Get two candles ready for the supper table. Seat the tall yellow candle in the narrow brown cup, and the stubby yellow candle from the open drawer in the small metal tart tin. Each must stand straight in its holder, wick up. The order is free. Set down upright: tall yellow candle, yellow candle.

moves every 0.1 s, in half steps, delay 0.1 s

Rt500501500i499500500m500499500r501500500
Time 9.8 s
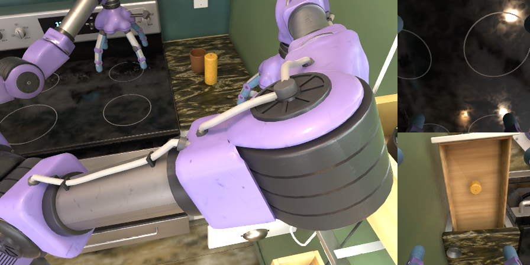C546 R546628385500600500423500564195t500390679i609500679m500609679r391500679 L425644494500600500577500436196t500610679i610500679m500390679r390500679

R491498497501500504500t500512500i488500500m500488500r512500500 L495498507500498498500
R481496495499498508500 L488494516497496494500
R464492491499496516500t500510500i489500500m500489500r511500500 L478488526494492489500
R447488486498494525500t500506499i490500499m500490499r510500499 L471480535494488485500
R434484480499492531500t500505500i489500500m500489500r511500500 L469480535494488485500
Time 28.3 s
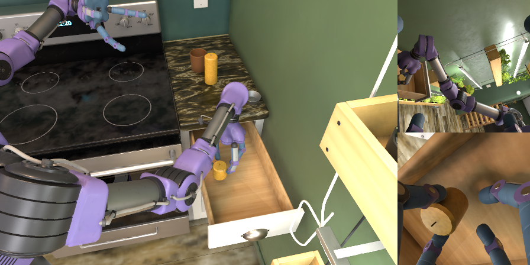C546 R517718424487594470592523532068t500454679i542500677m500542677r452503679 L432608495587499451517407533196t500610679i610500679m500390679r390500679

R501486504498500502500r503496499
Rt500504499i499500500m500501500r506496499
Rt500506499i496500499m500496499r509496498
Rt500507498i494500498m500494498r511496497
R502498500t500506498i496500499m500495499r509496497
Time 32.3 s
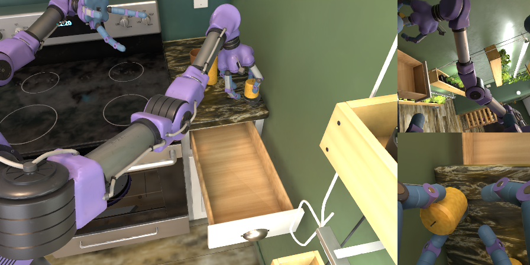C546 R538668473530595500423525559072t500454679i545500678m500545678r451502679 L432608495587499451517407532196t500610679i610500679m500390679r390500679

R514504526502470498500t500507498i494500498m500494498r510496497
R511508518502478498500t500510497i490500497m500490497r514496496
R508512511502486500500t500508498i492500498r513496496
R505508505t500507498i497500499m500497499r510495497
Rt500504499i503500501m500503501r507493498
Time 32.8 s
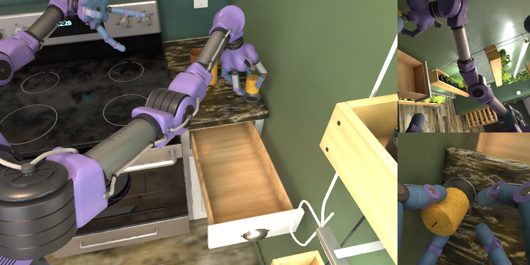C546 R541670478530595507412525541062t500456678i537500675m500537675r453504678 L432608495587499451517407533196t500610679i610500679m500390679r390500679

Rt500503499i506500502m500506502r505493499
Rt500502499i506500502m500507502r503494499
R500502500t500501500i506500502m500506502r502495500
R500506500504500497500
R502514498508500497500t500503499i501500500m500501500r505496499
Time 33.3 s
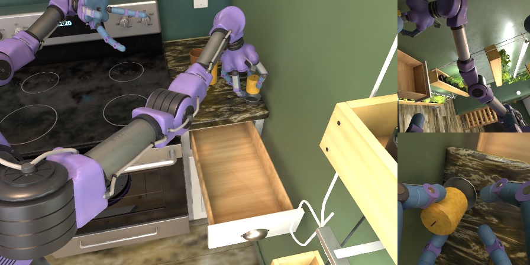C546 R541670478530595507412525542071t500454679i544500678m500544678r451502679 L432608495587499451517407533196t500610679i610500679m500390679r390500679

R503526495510500498500t500504499i499500500m500499500
R504534497510500498500
R500534498r506497498
R500526500
R500516500r505497498
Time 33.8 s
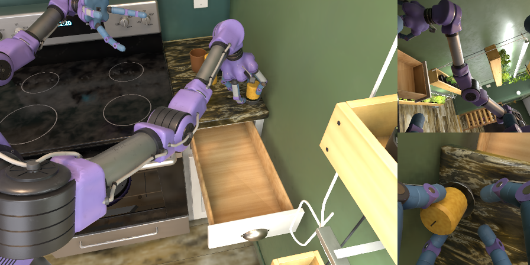C546 R542678478532594514413523543070t500454679i544500678m500544678r451502679 L432608495587499451517407532196t500610679i610500679m500390679r390500679

R500514500t500503499i501500500m500501500
Rt500502499i502500500m500502500r503497499
hold
Rt500503499i500500499m500499500r505496499
Rt500506498i496500499m500495499r509496498
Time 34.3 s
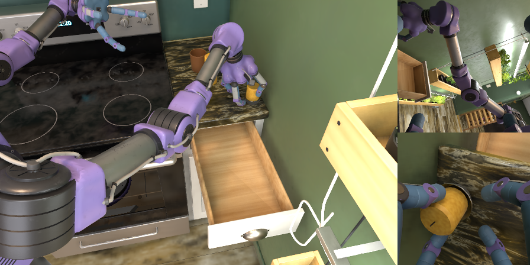C546 R542679478532594514413523543072t500454679i545500678m500545678r451502678 L432608495587499451517407533196t500610679i610500679m500390679r390500679

Ri495500499r508497499
Rt500502500i499500501m500500499r502499500
R500504498t500498500i504500501m500505501r498500500
Rt500496500i507500501m500508501r496500500
Rt500494500i508500500m500508501r495500500
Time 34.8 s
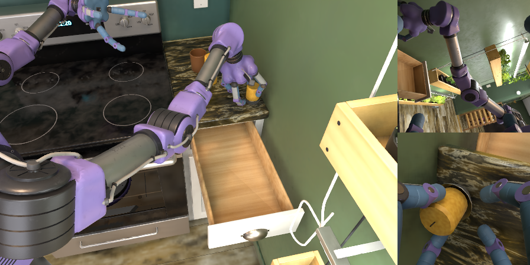C546 R542680478532594514413523543072t500453679i544500678m500544677r450502679 L432608495587499451517407533196t500610679i610500679m500390679r390500679

Rt500485500i514500501m500514501r486498500
R500498502t500488500i513500501m500512501r488498500
Rt500492500r494498500
Rm500505500
Ri502500500
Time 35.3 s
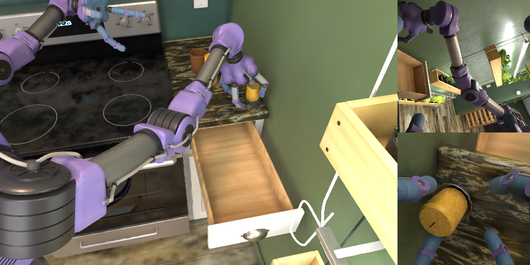C546 R542680478532594514413523543100t500439679i559500679m500559679r438500679 L432608495587499451517407533196t500610679i610500679m500390679r390500679

hold
R498500498
hold
R498502498
hold
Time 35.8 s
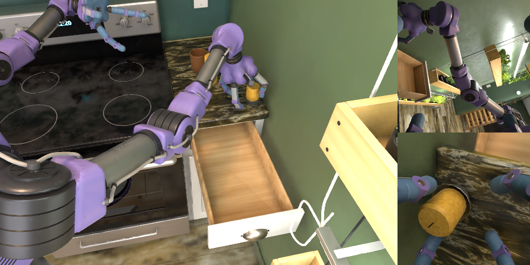C546 R541680478532594514413523543102t500439679i560500679m500561679r439500679 L432608495587499451517407533196t500610679i610500679m500390679r390500679

hold
hold
hold
R498484500
R498468500
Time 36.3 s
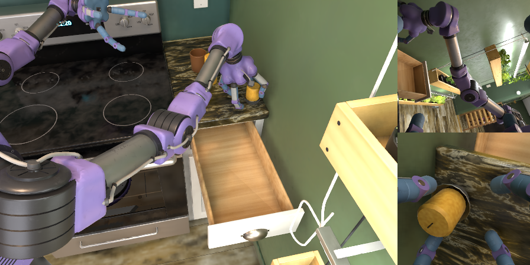C546 R541680477532594513413523543102t500439679i560500679m500561679r439500679 L432608495587499451517407533196t500610679i610500679m500390679r390500679

R498450500
R496444503500498500500
R480448511504496497500
R459458521505492495500
R436464530509486493500
